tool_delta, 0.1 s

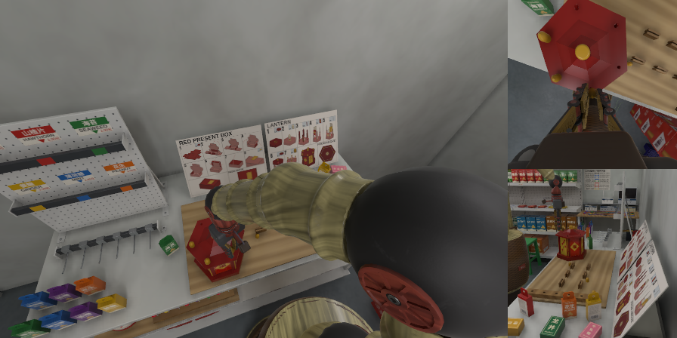R -72 720 288, 0 100 1, 76 -1 66, 16. Camera 945, 0 75 66, 100 0 0

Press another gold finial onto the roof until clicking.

R498496509501500500493
